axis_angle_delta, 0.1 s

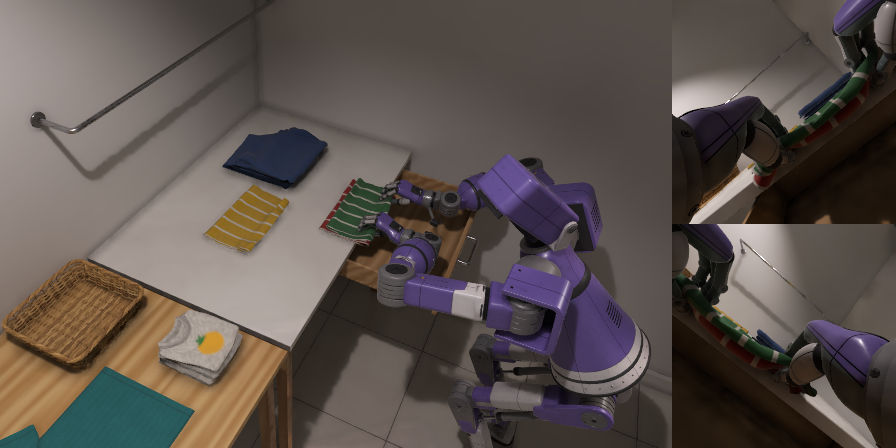R 633 -201 834, 77 7 -63, 61 20 77, 2, tips 16 38 125, 22 56 127, 3 54 126, -12 49 123. L 618 -37 832, 76 7 -64, -64 7 -76, 11, tips 15 -33 124, 21 -59 126, 4 -59 125, -12 -59 122. Base. Camera 125 1119 2032, 34 -64 -69, -86 -51 5

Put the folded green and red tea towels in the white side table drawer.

right position: 0.0 0.0 -0.5; rotation: -0.01 1.00 0.01 0.7; gripper: 0.0; thumb: 0.4 3.9 -2.1; index: -0.3 -2.8 -1.3; middle: 0.2 -1.2 -0.6; ring: 0.1 -0.7 -0.4
left position: -0.1 0.0 -0.1; rotation: 0.55 0.48 0.68 0.1; gripper: 0.0; thumb: 0.0 -0.4 0.0; index: 0.0 0.6 0.0; middle: 0.0 0.5 0.0; ring: 0.0 0.6 0.0
base: 0.0 0.0 0.0
